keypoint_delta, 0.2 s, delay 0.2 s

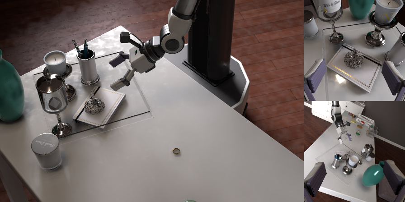R -484 695 1454, 65 30 -70, -59 -40 -71, 96. L -164 1005 1115, -83 55 -8, -9 1 100, 94. Camera 1148, -3 71 71, 100 5 0

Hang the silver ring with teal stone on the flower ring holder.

R500500500500501499500500499 L508491501500501505502501496
